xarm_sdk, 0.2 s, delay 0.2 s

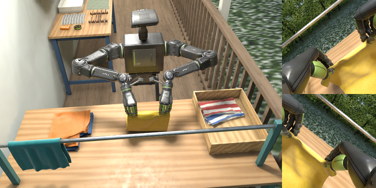R 536 -86 1008, 25 14 -96, 95 17 27, 2, tips 15 36 126, 20 52 126, 3 53 127, -13 47 121, -27 49 109. L 536 71 1007, 24 -14 -96, -95 17 -26, 3, tips 18 -35 125, 21 -54 126, 4 -52 126, -13 -47 122, -28 -49 109. Base. Camera 1617 -79 2119, -75 2 -66, 6 100 -3
right.set_servo_cartesian([535.7, -86.0, 1008.0, 164.3, -5.3, 101.7])
right.set_gripper_position(17)
right.move_thumb(14.8, 35.7, 126.5)
right.move_index(19.9, 51.7, 125.9)
right.move_middle(3.4, 53.5, 127.2)
right.move_ring(-12.5, 47.1, 121.3)
right.move_little(-27.1, 48.9, 109.3)
left.set_servo_cartesian([535.8, 71.3, 1007.4, -164.7, -5.5, -101.4])
left.set_gripper_position(24)
left.move_thumb(17.8, -35.4, 124.9)
left.move_index(20.7, -53.8, 126.3)
left.move_middle(3.7, -52.3, 126.0)
left.move_ring(-13.0, -47.2, 121.6)
left.move_little(-27.7, -49.0, 109.4)
base.move(0.0, 0.0, 0.0)

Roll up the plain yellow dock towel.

right.set_servo_cartesian([574.1, -86.9, 970.9, 159.6, -4.4, 101.1])
right.set_gripper_position(0)
right.move_thumb(17.4, 61.3, 117.6)
right.move_index(19.5, 37.9, 121.1)
right.move_middle(4.3, 45.4, 123.2)
right.move_ring(-12.5, 46.9, 121.2)
left.set_servo_cartesian([573.8, 72.2, 969.4, -160.1, -4.9, -101.0])
left.set_gripper_position(0)
left.move_thumb(17.5, -55.2, 117.6)
left.move_index(19.9, -41.5, 121.6)
left.move_middle(4.4, -45.7, 122.7)
left.move_ring(-12.7, -47.2, 121.5)
base.move(0.1, 0.0, 0.0)
